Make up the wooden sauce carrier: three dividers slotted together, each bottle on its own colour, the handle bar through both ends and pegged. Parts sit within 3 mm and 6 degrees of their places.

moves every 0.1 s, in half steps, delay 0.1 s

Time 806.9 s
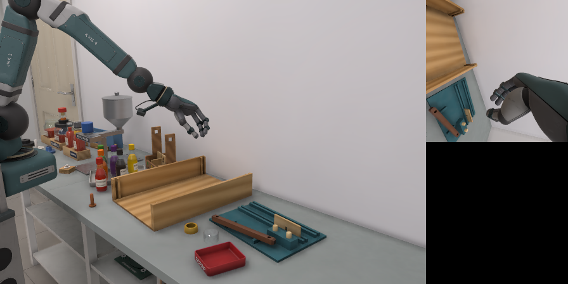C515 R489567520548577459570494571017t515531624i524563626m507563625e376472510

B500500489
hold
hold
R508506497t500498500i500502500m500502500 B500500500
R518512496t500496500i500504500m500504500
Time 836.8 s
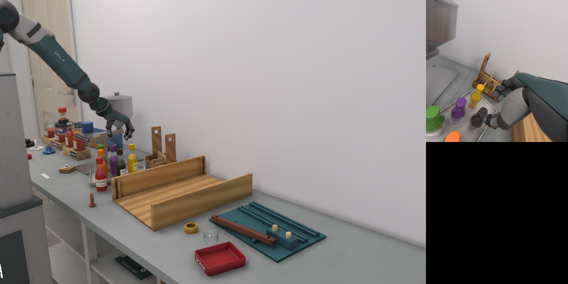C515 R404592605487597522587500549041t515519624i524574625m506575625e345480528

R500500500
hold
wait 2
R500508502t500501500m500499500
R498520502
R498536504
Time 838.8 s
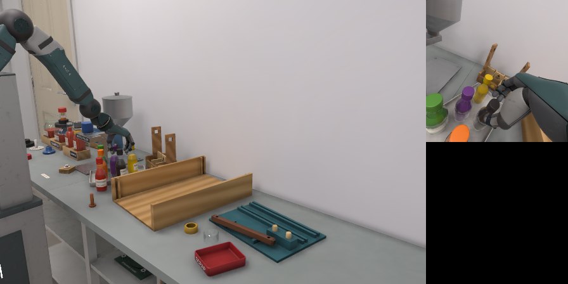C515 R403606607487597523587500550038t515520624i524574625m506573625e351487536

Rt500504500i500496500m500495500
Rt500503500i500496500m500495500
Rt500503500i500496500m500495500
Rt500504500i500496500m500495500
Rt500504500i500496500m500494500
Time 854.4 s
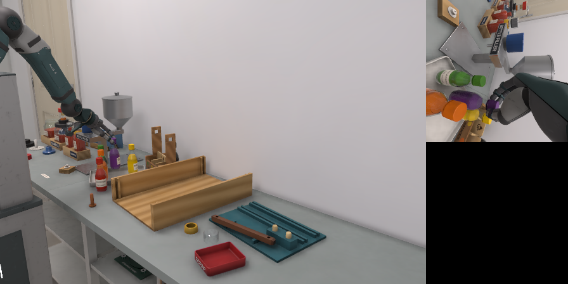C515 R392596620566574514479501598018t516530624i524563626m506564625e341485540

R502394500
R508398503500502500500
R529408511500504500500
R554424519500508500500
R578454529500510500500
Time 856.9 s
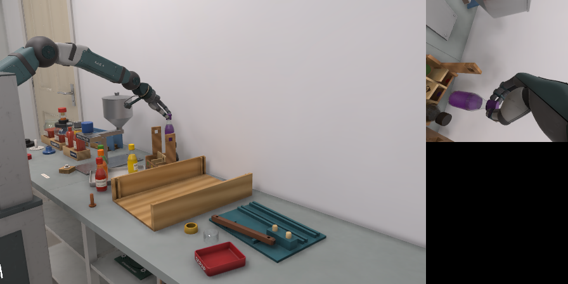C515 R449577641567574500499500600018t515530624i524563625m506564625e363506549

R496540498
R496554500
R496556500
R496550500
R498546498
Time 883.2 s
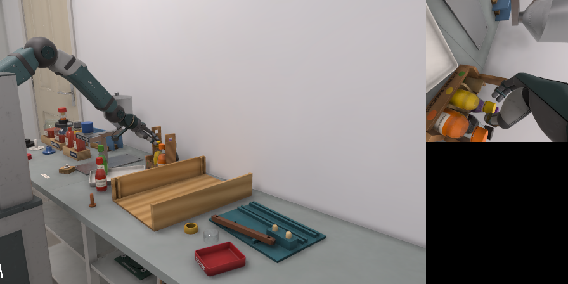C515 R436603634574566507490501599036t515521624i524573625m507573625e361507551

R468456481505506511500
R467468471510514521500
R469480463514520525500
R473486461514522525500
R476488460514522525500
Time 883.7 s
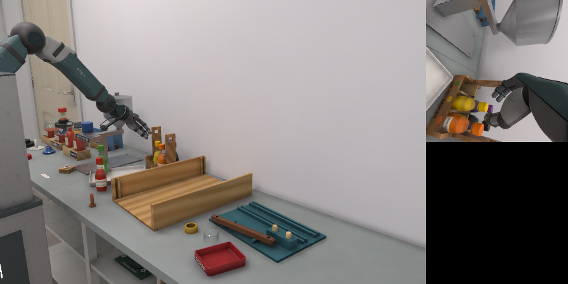C515 R427594627565576506501492600036t515521624i524573625m507573625e355496545

R476490460514522525500
R476490460514522525500
R476490460514524525500
R476490460514524525500
R476490460514524523500
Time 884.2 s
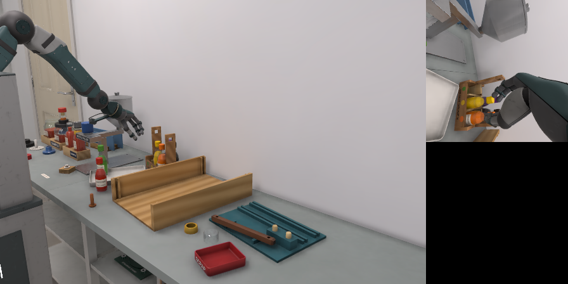C515 R420592616546588505524482595036t515521624i524573625m507573625e351488537

R476490460514524523500
R476492460514524523500
R476492460514524523500
R478492460514524523500
R478490460514526523500
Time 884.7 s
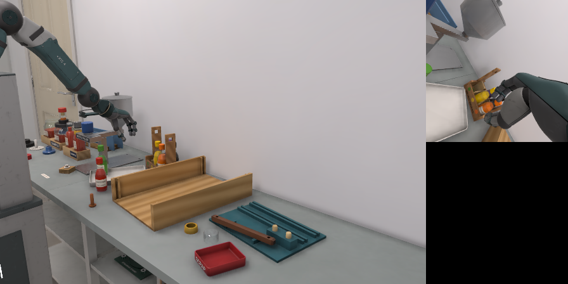C515 R412590606528596509549478584036t515521624i524573625m507573625e347482530

R476492460514526523500
R476492460514526521500
R476492460514526521500
R476492460512526521500
R476492460512526521500
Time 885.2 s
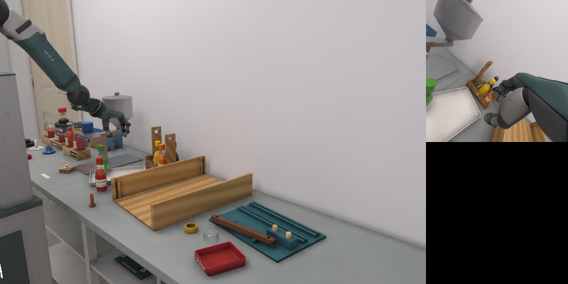C515 R405588595511598518572480567036t515521624i524573625m507573625e342477523

R476494460512526521500
R476494460514526521500
R476492458514528521500
R476492458514528521500
R474494459512526519500
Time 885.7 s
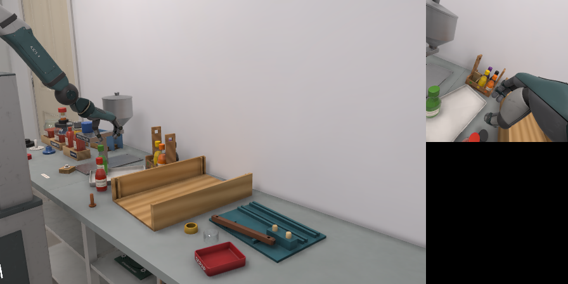C515 R398586585497596529589489545036t515521624i524573625m507573625e336473515

R475496462512526519500
R477504464512524517500
R481518468511522515500
R490534481505512509500
R497542494502504504500
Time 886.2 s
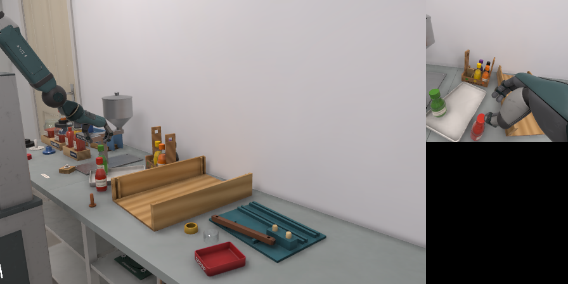C515 R392587576491591541597499524036t515521624i524573625m507573625e330470509

R500536500
R500524500
hold
hold
hold
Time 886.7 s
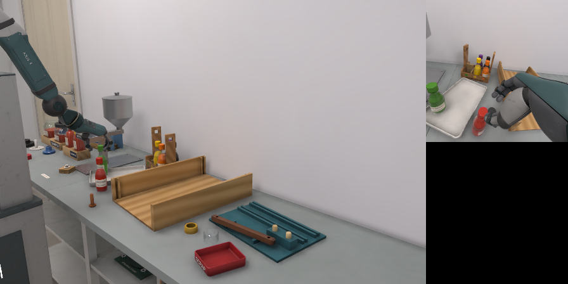C515 R391594576490591541597500523036t515521624i524573625m507573625e336472514

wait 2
R500508502t500498500i500501500m500502500
R497518506
R497534512500498500500
R497544516500496500500
R497546516500496500500
R497540514
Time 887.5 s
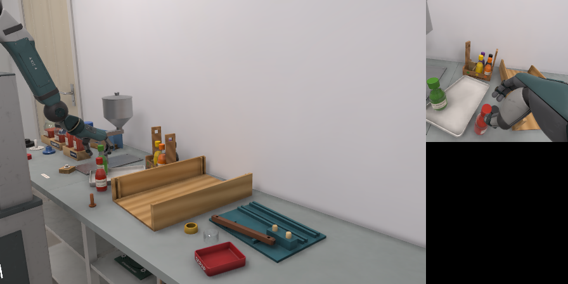C515 R391600578489591541597500525039t515520624i524574625m507574625e341475519

R497528510500498500500
R497518506
hold
hold
hold
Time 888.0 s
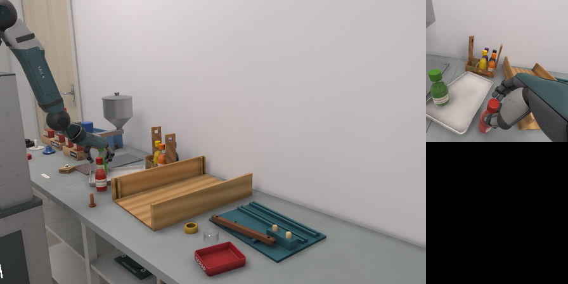C515 R390607580489591540596500526039t515520624i524574625m507574625e346479525

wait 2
Rt500505500i500495500m500495500
hold
Ri500495500m500495500
Rt500504500i500495500m500495500
Rt500504500i500495500m500495500
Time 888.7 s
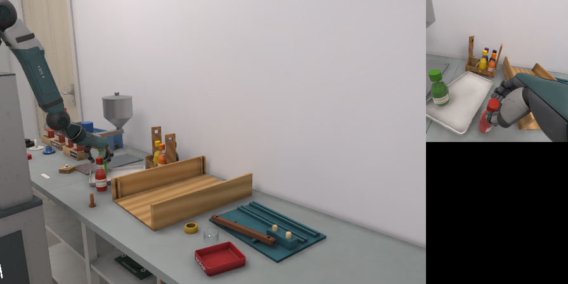C515 R390607580489591540596500526029t515524624i524569625m507569625e346479525

Ri500495500m500494500
Rt500504500i500495500m500494500
Rt500504500i500495500m500494500
Rt500499500i500499500m500499500
Rt501505499i499498499m499498499
Rt501510497i499496498m499496497
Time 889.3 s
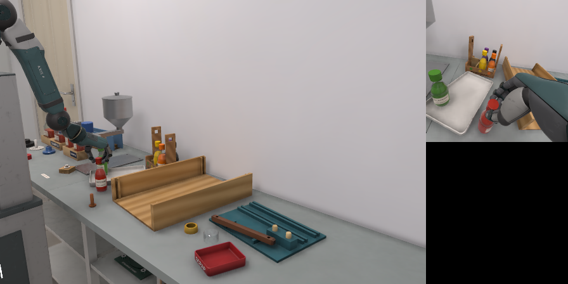C515 R390607580489591541596500526020t515527625i524562626m507562626e346479525

Rt501514496i499494498m499494497
hold
Rt501513497i499493498m500494498
Rt501512497
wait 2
R500490500
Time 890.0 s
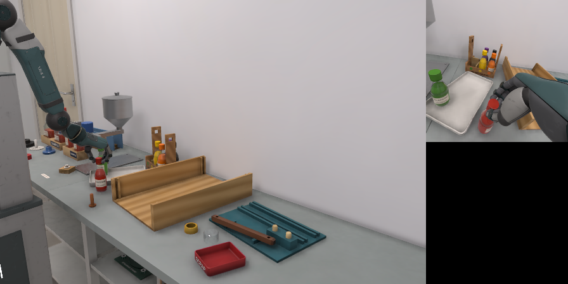C515 R390607580489591540596500526017t515529624i524562625m506562625e346479525

R500478500
R500458500
R500438502
R502416504
R505402509
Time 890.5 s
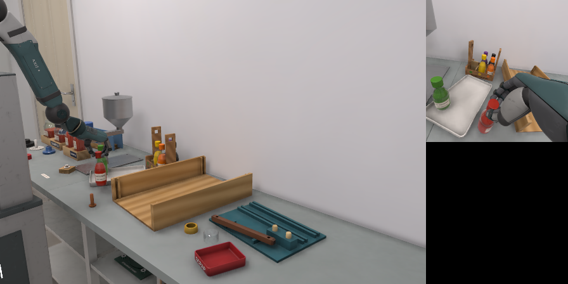C515 R390599580489591540596500526017t515529624i524562625m506562625e340475519

R514400517500498500500
R523404530
R536418546500498500500
R547432559
R556452569500498500500
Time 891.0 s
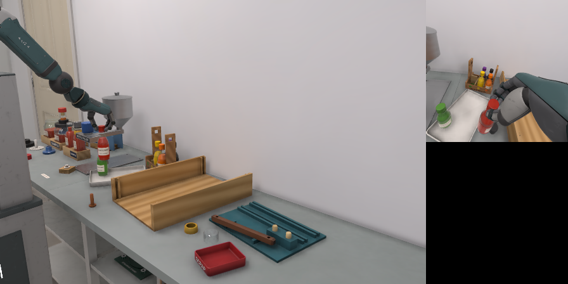C515 R395575587488591540596500527017t515529624i524562625m506562625e328470508

R561468576
R565482580502498498500
R565492580502498498500
R565498580
R565500580500498500500
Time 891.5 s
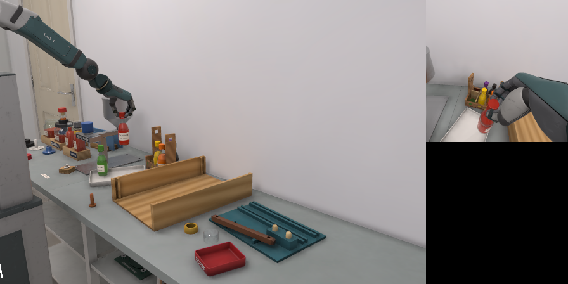C515 R411567607487591540596500529017t515529624i524562625m506562625e339475519

R565500580
R565500580
R565498580502500498500
R565498580
R567500581502500498500
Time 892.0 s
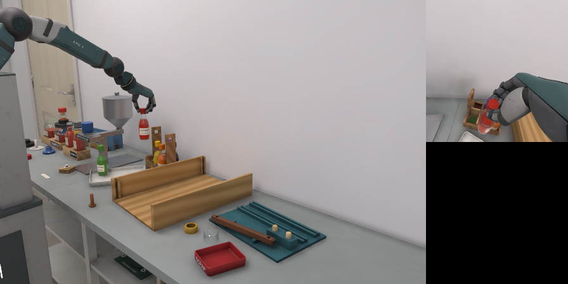C515 R428567628486591539595501531017t515529624i524562625m506562625e353488535

R565502578
R558512570502500498500
R547524557
R531534537
R516538520t500512496
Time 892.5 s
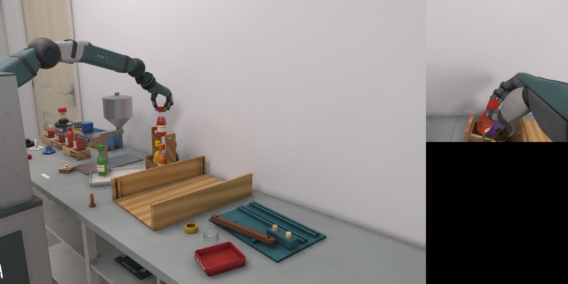C515 R443570647486591540595501531017t515529624i524562625m506562625e365510550

R507530507500500498500
R502520502
hold
hold
hold
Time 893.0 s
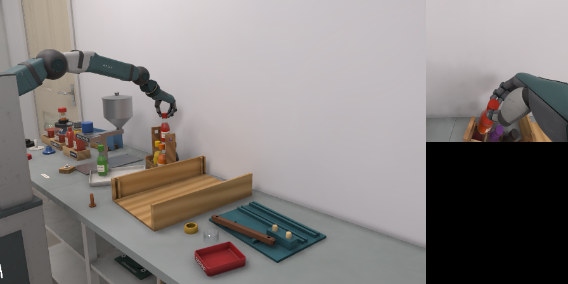C515 R446577650486591540595500532017t514529624i524562625m506562625e368516552

R500498498
R500498498500500500500
hold
hold
hold
R498508502
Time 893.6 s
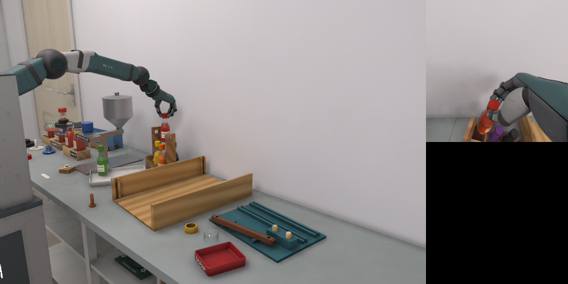C515 R446577650486591540595500532017t514529624i524562625m506562625e368516552

R494522503500498500500
R489540507498496500500
R489552507
R493556505
R496550502
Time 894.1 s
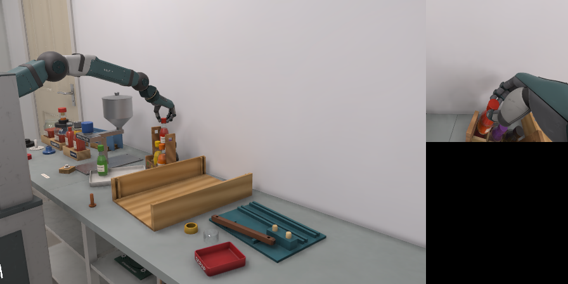C515 R444584651486591539594501533017t514529624i524562625m506562625e368519554

R498546500
R500544500
R500544498
R500540498
R500534498t502512497
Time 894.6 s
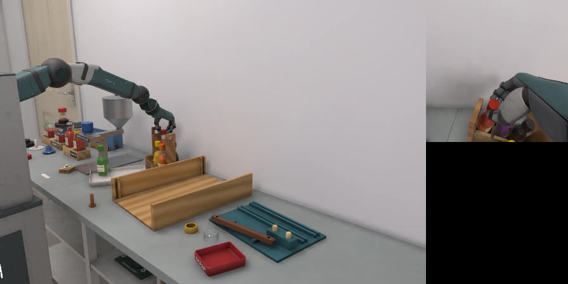C515 R444597652486591539594501533017t514529624i524562625m506562625e369524555

R500528500
R498522500
R498516500
hold
hold
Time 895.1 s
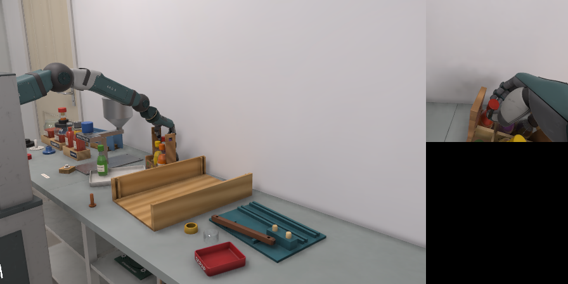C515 R443605652486591539594501533017t514529624i524562625m506562625e370527556

hold
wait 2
R500500500t501506499i499497499m500497499
Rt500501500i500499500m500499500
Rt500498500i500502500m500502500
Rt500496500i500504500m500505500
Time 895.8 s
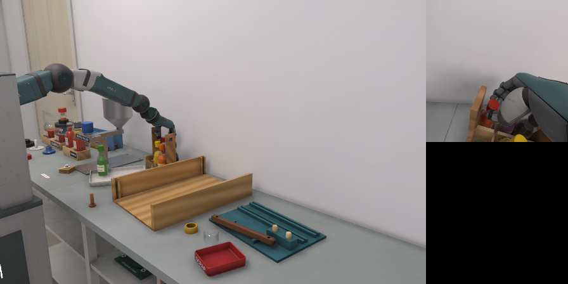C515 R444605652486591539594500533019t515528624i524562625m506562625e370528556

Rt500492500i500510500m500511500
Ri500510500m500510500
Rt500497500i500507500m500506500
Ri500502500
Rt501501500
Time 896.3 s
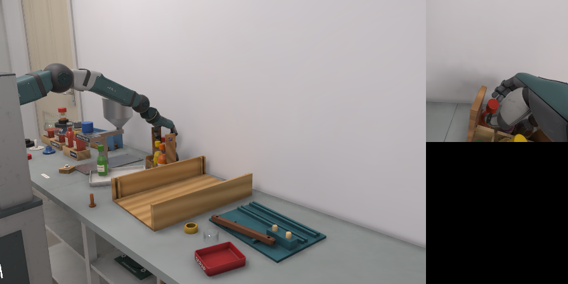C515 R444605652486591539594501533036t515521624i524573625m506573625e370528556

hold
R500494498
R500486496
R503470492
R503452488
R488446479502502500500
R461454464506504501500
